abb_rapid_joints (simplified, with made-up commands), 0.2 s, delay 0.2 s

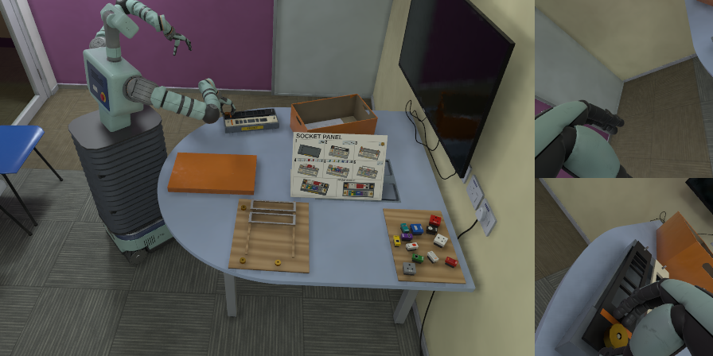R joints 58 46 -61 104 66 -116 139, 533 -192 60, 1 0 -100, 82 -58 1, 33, tips 12 16 104, 20 62 106, 5 62 105. L joints 114 64 -79 125 107 -99 119, 460 101 332, 0 0 -100, -100 0 0, 81, tips 13 10 103, 18 -89 104, 3 -89 105. Torso joints 219. Base. Camera -565 -1852 1419, 47 56 -68, 77 -63 2
T_ROB_R: MoveAbsJ [58.4,46.1,-61.3,103.8,66.4,-115.9,138.7], v10, fine, tool0;
T_ROB_R: g_MoveTo 33.2;
T_ROB_R: Set_thumb [12.3,16.3,104.4];
T_ROB_R: Set_index [20.4,62.0,105.6];
T_ROB_R: Set_middle [5.3,62.3,105.1];
T_ROB_L: MoveAbsJ [114.5,64.1,-79.5,124.9,106.8,-98.7,118.7], v10, fine, tool0;
T_ROB_L: g_MoveTo 80.6;
T_ROB_L: Set_thumb [12.7,10.3,103.3];
T_ROB_L: Set_index [17.8,-89.0,104.3];
T_ROB_L: Set_middle [3.4,-89.5,105.3];
Set_torso [219.0];
Set_base [0.0,0.0,0.0];

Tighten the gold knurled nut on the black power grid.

T_ROB_R: MoveAbsJ [57.1,56.0,-63.1,108.7,55.3,-84.1,100.4], v200, fine, tool0;
T_ROB_R: g_MoveTo 31.1;
T_ROB_R: Set_thumb [12.4,17.4,104.4];
T_ROB_R: Set_index [20.4,59.0,105.6];
T_ROB_R: Set_middle [5.3,62.2,105.1];
T_ROB_L: MoveAbsJ [114.6,64.2,-79.4,124.9,107.0,-98.8,118.7], v10, fine, tool0;
Set_base [0.2,0.1,0.0];
